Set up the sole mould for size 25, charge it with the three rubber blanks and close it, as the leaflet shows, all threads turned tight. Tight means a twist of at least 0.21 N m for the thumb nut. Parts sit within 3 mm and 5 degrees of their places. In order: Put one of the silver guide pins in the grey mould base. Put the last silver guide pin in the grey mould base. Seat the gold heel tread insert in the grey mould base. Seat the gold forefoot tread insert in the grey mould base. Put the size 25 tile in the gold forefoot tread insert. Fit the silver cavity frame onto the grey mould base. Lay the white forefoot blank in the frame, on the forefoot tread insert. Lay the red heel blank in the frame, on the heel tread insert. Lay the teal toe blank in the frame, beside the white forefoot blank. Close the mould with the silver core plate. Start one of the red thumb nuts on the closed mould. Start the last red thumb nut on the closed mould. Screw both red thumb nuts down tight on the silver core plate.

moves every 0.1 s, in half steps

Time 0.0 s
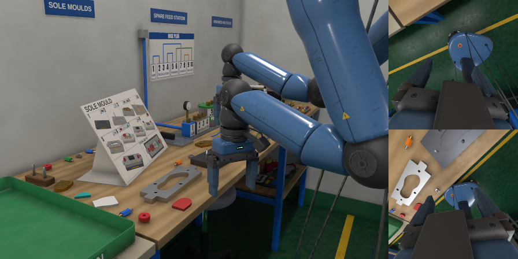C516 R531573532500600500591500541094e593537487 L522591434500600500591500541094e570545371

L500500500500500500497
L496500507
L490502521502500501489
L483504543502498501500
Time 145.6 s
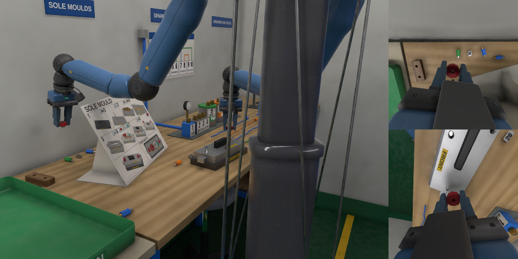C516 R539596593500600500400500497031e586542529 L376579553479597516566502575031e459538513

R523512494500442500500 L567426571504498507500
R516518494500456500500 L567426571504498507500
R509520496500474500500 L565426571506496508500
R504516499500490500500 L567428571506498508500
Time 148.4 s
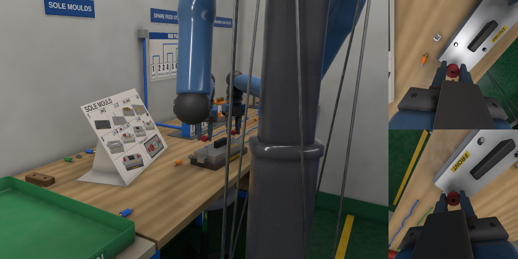C516 R542601592500600500405500470031e588543527 L510597554503598519599500484031e498545464

L515532484
L507520491498502499500
hold
L502502501
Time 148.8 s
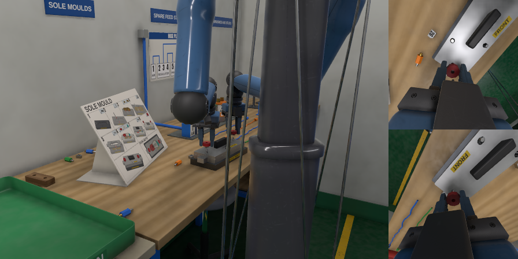C516 R542601592500600500405500470031e588543527 L512600552503598518598500482031e496544463

hold
hold
hold
R500502500 L500500500502500501500
R502506501 L502504501
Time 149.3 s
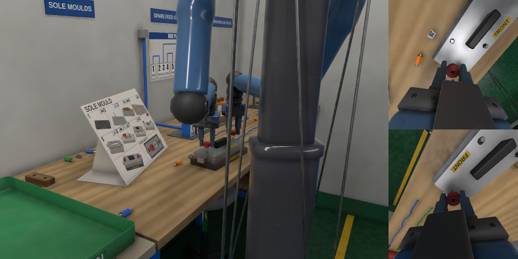C516 R542601592500600500405500470031e588543527 L512601552503598518598500482031e496544463

R502508501 L502508501
R502510499 L500508500
R501510498 L500508500
R500508500 L500508500
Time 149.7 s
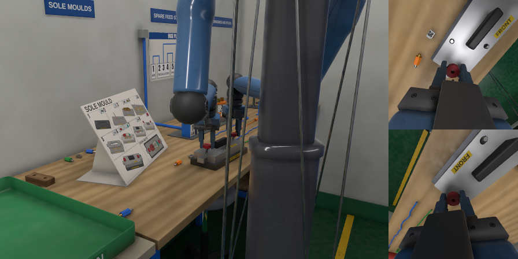C516 R542604592500600500405500470031e589543527 L512603552503598518598500482031e496544463

R500508500 L500508500
R500510500 L500508500
R500510500 L500510500
R500508500 L500508500
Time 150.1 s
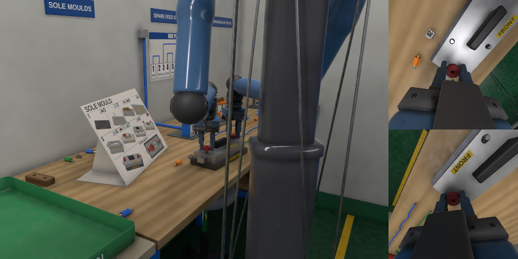C516 R542606592500600500405500470031e588543527 L512605552503598519598500482031e496544463

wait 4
L501500498500500500512
hold
hold
hold
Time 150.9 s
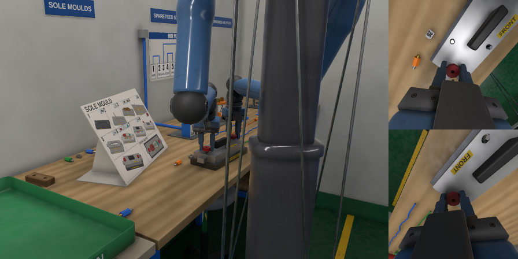C516 R542606592500600500405500470031e588543527 L512605552503598519598500482036e496544463

hold
hold
hold
L500500500493500502500
L501500498484500504500
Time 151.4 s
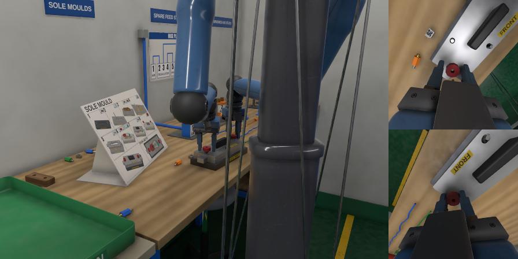C516 R542606592500600500405500470031e588543527 L512605552503599517598500482043e496545464

L499500496478498504500
L500502494476490504500
L499502496483462501500
L501500498492432500500
